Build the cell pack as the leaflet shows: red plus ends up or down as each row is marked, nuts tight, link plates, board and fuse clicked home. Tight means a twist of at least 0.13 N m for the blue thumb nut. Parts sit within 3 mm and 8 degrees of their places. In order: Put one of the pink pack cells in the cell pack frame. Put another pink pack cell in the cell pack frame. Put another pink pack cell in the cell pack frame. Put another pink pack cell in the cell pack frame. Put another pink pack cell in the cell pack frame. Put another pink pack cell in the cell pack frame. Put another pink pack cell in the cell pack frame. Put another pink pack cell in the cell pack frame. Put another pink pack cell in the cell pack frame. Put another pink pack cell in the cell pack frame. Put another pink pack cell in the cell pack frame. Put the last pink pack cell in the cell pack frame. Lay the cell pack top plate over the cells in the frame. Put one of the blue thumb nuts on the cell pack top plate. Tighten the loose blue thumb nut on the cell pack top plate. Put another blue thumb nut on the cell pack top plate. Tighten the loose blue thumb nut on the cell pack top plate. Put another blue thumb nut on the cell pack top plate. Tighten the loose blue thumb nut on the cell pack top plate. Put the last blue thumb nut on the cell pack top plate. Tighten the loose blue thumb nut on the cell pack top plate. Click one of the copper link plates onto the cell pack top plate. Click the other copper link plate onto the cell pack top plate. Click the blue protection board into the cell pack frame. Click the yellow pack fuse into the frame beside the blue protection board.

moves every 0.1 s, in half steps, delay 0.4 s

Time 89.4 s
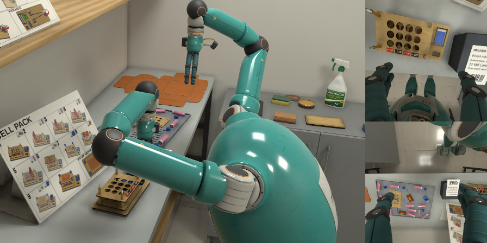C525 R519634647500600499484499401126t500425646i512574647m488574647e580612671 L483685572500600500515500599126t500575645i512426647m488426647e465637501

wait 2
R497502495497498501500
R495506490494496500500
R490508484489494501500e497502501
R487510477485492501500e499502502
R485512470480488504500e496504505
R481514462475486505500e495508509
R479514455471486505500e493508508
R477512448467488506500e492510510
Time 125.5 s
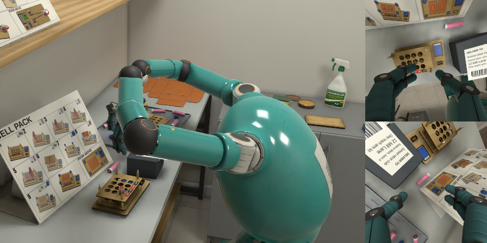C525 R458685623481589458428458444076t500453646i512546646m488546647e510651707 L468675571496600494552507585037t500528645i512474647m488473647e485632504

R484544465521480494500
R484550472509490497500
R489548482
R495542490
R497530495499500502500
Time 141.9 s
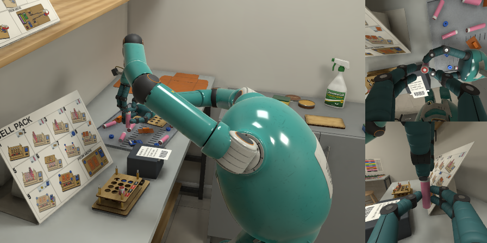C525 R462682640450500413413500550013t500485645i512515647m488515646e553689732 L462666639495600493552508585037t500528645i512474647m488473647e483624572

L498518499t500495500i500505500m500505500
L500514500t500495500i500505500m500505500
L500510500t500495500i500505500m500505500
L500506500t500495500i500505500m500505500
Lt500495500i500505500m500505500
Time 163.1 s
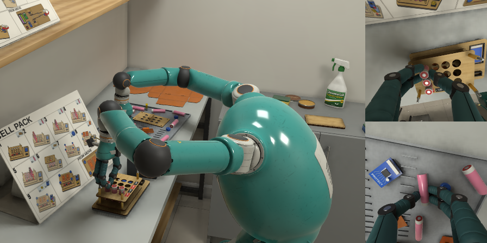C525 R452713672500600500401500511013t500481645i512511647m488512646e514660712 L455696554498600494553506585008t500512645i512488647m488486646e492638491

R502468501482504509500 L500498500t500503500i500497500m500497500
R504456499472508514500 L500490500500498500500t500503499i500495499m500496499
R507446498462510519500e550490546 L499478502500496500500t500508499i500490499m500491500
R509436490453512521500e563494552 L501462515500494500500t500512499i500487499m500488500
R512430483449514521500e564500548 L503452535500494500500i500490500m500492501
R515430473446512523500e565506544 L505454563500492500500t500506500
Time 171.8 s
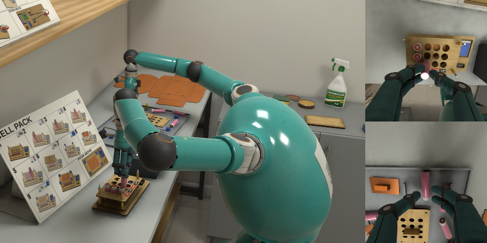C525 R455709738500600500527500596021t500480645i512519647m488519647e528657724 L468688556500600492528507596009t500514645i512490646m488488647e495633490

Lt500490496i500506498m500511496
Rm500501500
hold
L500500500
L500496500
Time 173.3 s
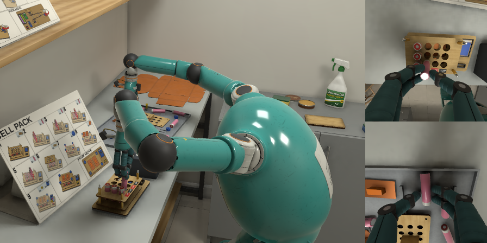C525 R455713738500600500527500596021t500480645i512519647m488519646e528659725 L468688555500600493528507596008t500514645i512490646m488488647e495634490

Rm500502500 L498506499
L498500499
L500496500
L500496500
L502496501t500494498i500504499m500508497
L502500501
L500504500
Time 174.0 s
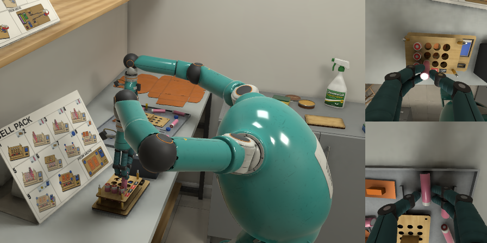C525 R455713738500600500527500596021t500480645i512519647m488519647e528659724 L468688555500600492528507596008t500514645i512490646m488488647e495634490

L498508499t500493497
L499508502
hold
Rm500501501 L500502500
hold
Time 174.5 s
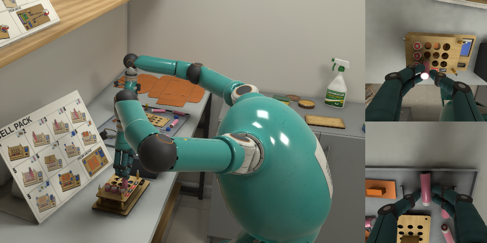C525 R455713738500600500527500596022t500480645i512519647m488519647e528659724 L469688555500600492528507596008t500514645i512490646m488488647e495634490

hold
Rt500504500i500495500m500496500 L499508502
Rt500505500i500494500m500494500 L499518502
Rt500505500 L500528500
Rt500501500i500499500m500494500 L500530500
Rt500503499i500497499m500497499 L500524500
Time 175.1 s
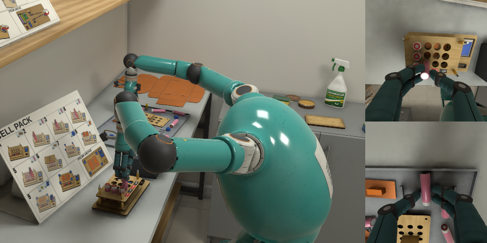C525 R455713738500600500527500596022t500480645i512519647m488519647e528659725 L469689555500600492528507596008t500514645i512490646m488488647e495634490

Rt500507497i500494497m500494497 L499516502
Rt500512495i500491496m500492496
Ri500491496 L500502500
Ri500491497m500492497
L500500500
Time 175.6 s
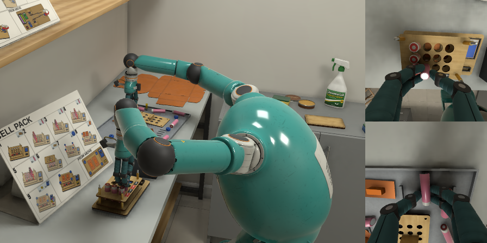C525 R455713738500600500527500596016t500483646i512515647m488516648e528659725 L469696555500600492528507596008t500514645i512490646m488488647e494636490

Lt500495498i500503499m500506498
Lt500498499i500501499m500502499
Lt500501500i500499500m500499500
Lt500502500i500498500m500498500
Lt500503500i500496500m500497500
L500500500498500499500t500504500i500495500m500496500
Lt500503500m500496500
Lt500501500i500496500m500496500
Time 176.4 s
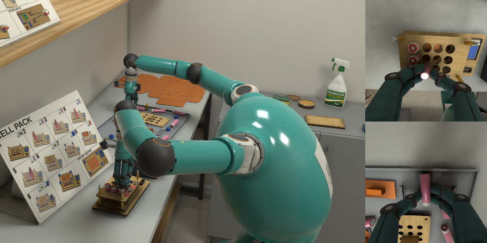C525 R455713738500600500527500596013t500484645i512514647m488515646e528659725 L469697555500600492528507596010t500515645i512489646m488487647e494637490

Li500496501m500496500
Li500496501
L499500497i500496501m500496501
L499496497i500496501m500496501
L499490497i500496501
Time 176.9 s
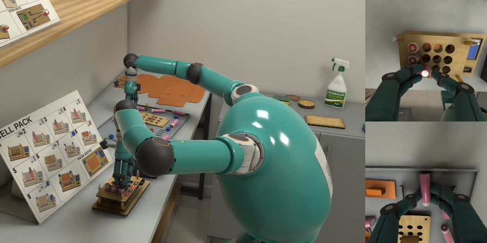C525 R455713738500600500527500596013t500484645i512514647m488515646e528659725 L469696556501600492528508596017t500519645i512486646m488484646e494637490

L500482500i500496501m500496501
L500474500
L500476500m500499500
L500484500m500502500
Li500501500
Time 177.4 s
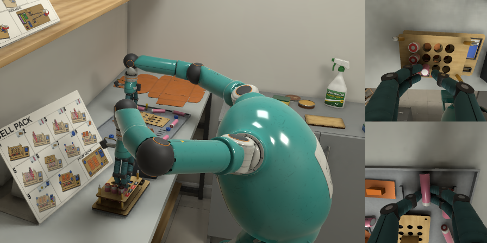C525 R455713738500600500527500596013t500484645i512514647m488515646e528659725 L469695556501600492528508596018t500519645i512485646m488482646e494636490

hold
L500500500
hold
hold
R500496500 Lt500508500i500492500m500492500
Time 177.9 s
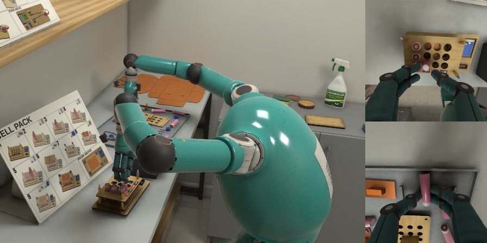C525 R455713738500600500527500596013t500484645i512514647m488515646e528659725 L469691555500600492528508596021t500519645i512481647m488481647e494635490

R500490500497498501500 Lt500509500i500491500
R501474498492492506500
R504460495486486510500 L500498500
R504450480478476516500 L500490506
R507450460470468522500 L499482516
R509456434465464529500 L497474541e479480533
R513464409463460536500 L495470566
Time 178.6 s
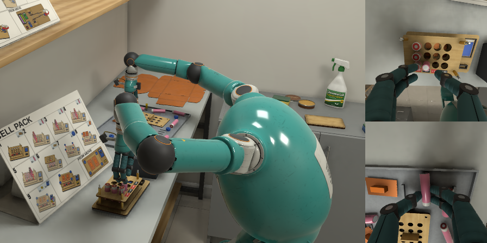C525 R455711738498600497524503597013t500484645i512514647m488515646e529658725 L469691555501600492528508596035t500527645i512475647m488475647e494635490

R514474393464460539500 L495466587
R513478382466462541500e561510526 L494468597502500501500
R512480378466464546500 L492470603
R514480378467466548500 L494470603
R514482378469470551500 L494468603499500502500e474476599
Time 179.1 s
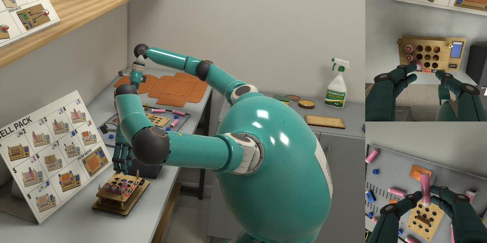C525 R456698723480593468491531595013t500484645i512514647m488515646e540658731 L468685564500600492528508596037t500528645i512473647m488474647e490632498

R512482378470472553500 L494468601e482476599
R513482376471476556500 L494468601e489480599
R513482376473478558500 L492470603e494486603
R510484377475482559500 L492470603501502503500e503486602
R509484381475488559500 L494470601e511486602
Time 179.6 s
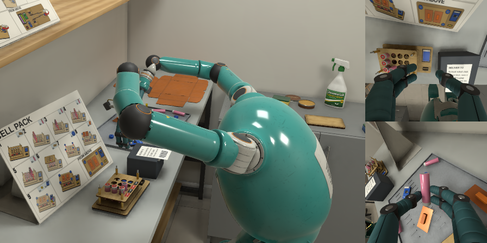C525 R458692690462565435446542573013t500484645i512514647m488515646e555662737 L466676591500600492528508596037t500528645i512473647m488474647e479626523

R510484392476492555500 L494470601
R511486409481494546500 L494474595
R507490433487496534500 L494486578
R503494457491498522500 L496498558
R502498480 L496508530
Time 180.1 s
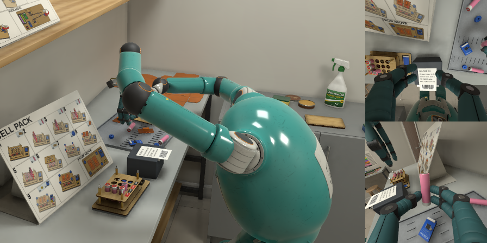C525 R461687656451524416417518553013t500484645i512514647m488515646e557680736 L464668619499600492529508595037t500528645i512473647m488474647e479622552

L499512510
R501500498500500500500
L500504500
hold
L500500500
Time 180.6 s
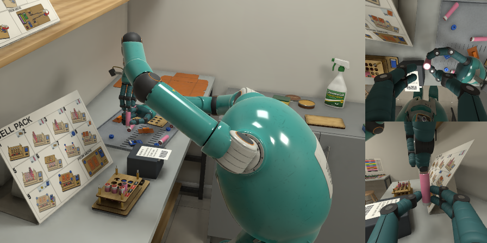C525 R462684640450500413413500550013t500484645i512514647m488515646e553698729 L463665638498600492529509595037t500528645i512473647m488474647e484623572

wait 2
L497504501t500495500i500505500m500506500
L496510501
L494516500t500495500i500505500m500506500
L496520501t500495500i500505500m500506500
L497518501t500495500i500505500m500506500
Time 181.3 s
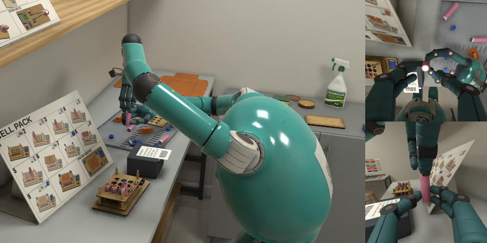C525 R462684640450500413413500550013t500484645i512514647m488515646e553698729 L463666638498600492529508595037t500528645i512473647m488474647e483623572

L500514500t500495500i500505500m500506500
L500510500t500495500i500505500m500506499
Lt500495500i500505500m500506499
L500502500t500495500i500505500m500506500
L500502500502500501500t500495500i500506500m500501500
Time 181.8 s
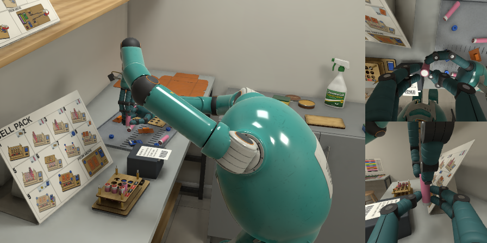C525 R462684640450500413413500550013t500484645i512514647m488515646e553698729 L462670638498600492529508595022t500520645i512480647m488482647e482625572

Lt500501500i500503500
L500500500t500496498i500503498m500504498
Lt500492496i500506497m500508497
hold
R500500500t500509497i500493498m500495499 Lm500506498
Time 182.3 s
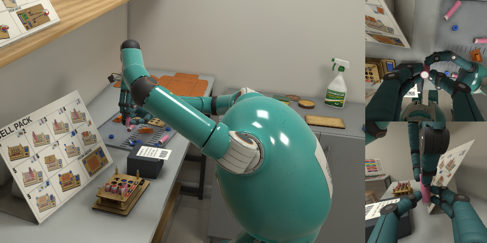C525 R462684640450500413413500550013t500484645i512514647m488515646e553698729 L462672638498600492529508595011t500515646i512486647m488488647e482626571

Rt500503499i500498499m500498499
Rt500499500i500501500m500501500
Rt500498500i500502500m500502500
Rt500497500i500503500m500503500
hold
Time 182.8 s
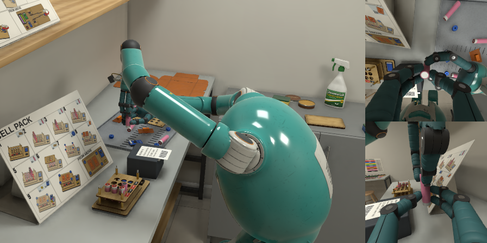C525 R462684640450500413413500550014t500484645i512515647m488515647e553698729 L462672638498600493529508595009t500514645i512487647m488488647e482626571

Ri500502500m500501500
Rt500499500
hold
hold
Rm500501500
R503500505 L497500495
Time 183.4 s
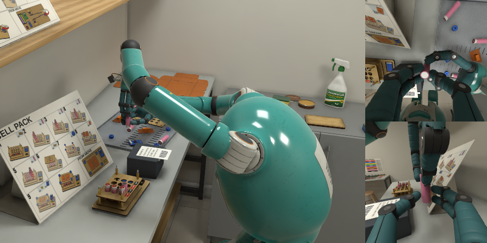C525 R462684640450500413413500550021t500480645i512519647m488518647e553698729 L462672638498600493529507595009t500514645i512487647m488488647e482626571

R505500510 L495498488
R510502522504500501500 L491498476
R515502537511500506500 L489496463
R519502559525498512500 L490496440
R523502579539496517500e541452528 L495496418
R523506598553492524500e543436531 L500498397
R523508611564486529500e538430527 L504498384
R523506617570482531500 L505498375498500499500t500491497i500507497m500507497e505492380
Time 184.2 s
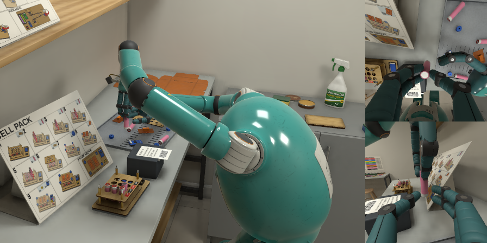C525 R464684645450502413413497550022t500480645i512519647m488519647e557697731 L460671633498600493529507595009t500514645i512487647m488488647e480625566

R523506617572476530500 L505498375t500490496m500508497
R522508619571470527500 L507498376i500508497m500509497
R522508619570466525500 L507500376
R522508619568462522500e494446504 L507500376m500508497
R522508619567458520500e491448501 L505500380e546510397
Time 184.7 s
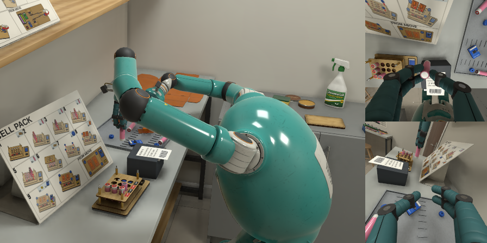C525 R471686672454535418415456529022t500480645i512519647m488519647e568681738 L460671605497600493529507595009t500514645i512487646m488489647e478624537

R522508619565452515500e484458499 L505504394e547508414
R520508618562448510500 L504512415
R520514618561446507500 L503524444t500492497i500506498m500507497
R519514611558442502500 L502528469t500493498i500505499m500506498
R516522592556440497500 L500534487
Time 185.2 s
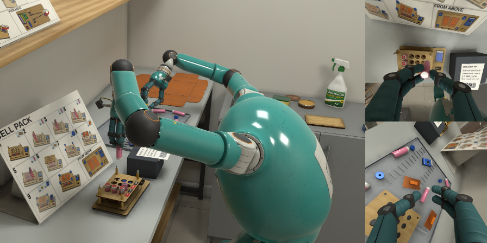C525 R478689705467572440429439466022t500480645i512519647m488519647e569668739 L462671571498600493529507595008t500514645i512488646m488489647e486627506

R511530571552440494500 L499538496i500505498
R505536544547444492500 L500536500t500493497
R502538520539450490500e484490497 L500530500
R500532506528464490500e494486498 L500520500
R499520502516478495500 L500512500
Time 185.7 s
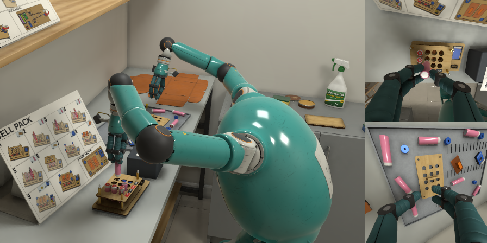C525 R485693735486595472466469411022t500480645i512519647m488519647e562662738 L463677558498600493529508595009t500514645i512487647m488489647e493630494

R501512498508490496500 L502506501
R498502499
hold
R500500500
R500502500
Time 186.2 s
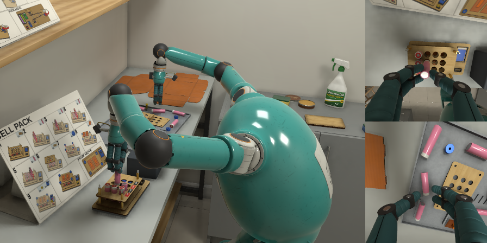C525 R486701742500600499503499400022t500480645i512519647m488519647e559660738 L463684557498600492529508595009t500514645i512487647m488489647e493633493

R498508499 L500502500
R496518501 L500506500
R495530503500498500500 L498510499499500497500
R493538502 L498512499497500495500
R496538501 L499512502
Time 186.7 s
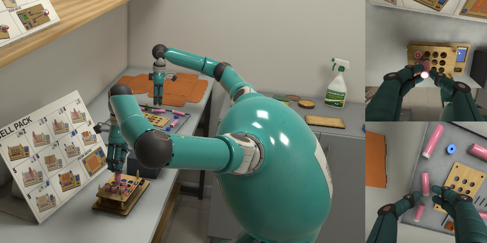C525 R486702742500600500505500400022t500480645i512519647m488519647e558661738 L463684557498600492529508595009t500514645i512487646m488489647e493633493

R497534501 L500512500
R500524500 L500510500
R500516500 L500508500
hold
R500504500
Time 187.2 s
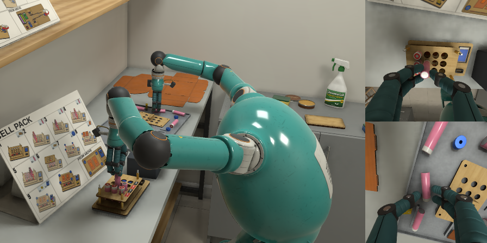C525 R485710742500600500505500400022t500480645i512519647m488519647e558664738 L463687558500600491529508595009t500514645i512487646m488489647e492634494

hold
hold
Rt500504500i500496500m500496500 L500508500
R499502502t500505500i500495500m500495500 L500518500
Rt500505500m500495500 L500528500
Ri500495500m500495500 L500530500e498506499
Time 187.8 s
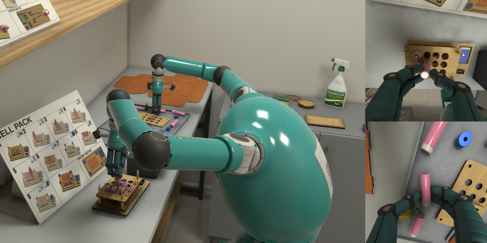C525 R485713742500600500505500400022t500480645i512518646m488519647e558665738 L463689557500600491529508595009t500514645i512487646m488489647e491634494

Rt500501499i500499499m500499499 L499524502
Rt500506497i500496498m500496498 L499516502
Rt500510496i500493497m500493497
Rt500512496i500491497m500491497
Rt500510496
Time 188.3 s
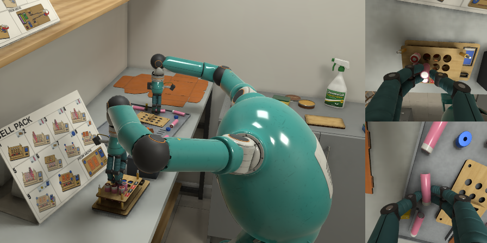C525 R485713742500600500505500400015t500484646i512516647m488516647e558665738 L463695557500600491529508595009t500514645i512487646m488489647e491636493

hold
L500500500t500495498i500504499m500505498
R500496500 Lt500498499i500501499m500502499
R500490500497502501500 Lt500501500i500499500m500499500
R500474500492510504500 Lt500502500i500498500m500498500
R501458496485520506500 L500496500t500503500i500497500m500497500
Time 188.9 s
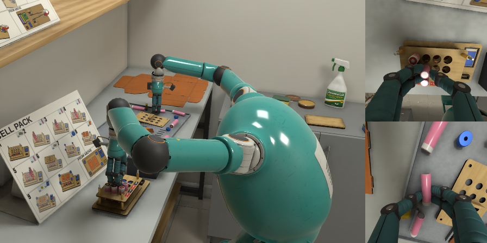C525 R485713742500600500505500400013t500485645i512516646m488516646e558665738 L463696557500600491529508595009t500514645i512487646m488489647e491636493

R497442482476534509500 L500488500t500504500i500496500m500496500
R495434465467546510500 L499478502t500511500i500488500m500487500
R489432442459552510500 L501464511
R486434422454556506500 L500454525
R482438406449556502500 L498454552e478474541
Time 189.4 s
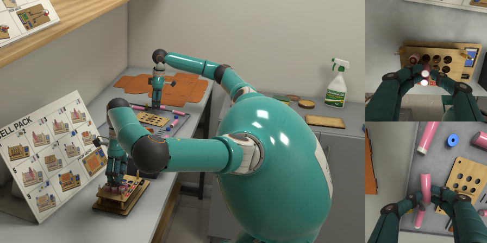C525 R485706741497600493494492400013t500485645i512516646m488515646e559663738 L463696557500600491529508595014t500517646i512485647m488486647e491636493

R480438399446554499500 L499462575
R481440397443552494500e514490502 L500468590
R482440395442550490500e512492502 L498470596501500503500
R480448395439546487500e512506502 L498468596
R478460392438542484500 L500470597
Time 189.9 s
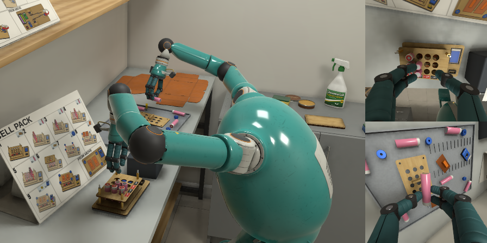C525 R480688721478589460450455426013t500485645i512516646m488515646e563660738 L463685565500600491529508595036t500527646i512474647m488474647e488633499

R477480389437540481500 L499470599
R476500385433536478500 L498472598
R477516383432530476500e496552499 L498470596
R476528381433526474500e485564495 L500470597
R475532383431522471500e474578489 L500470597501500503500
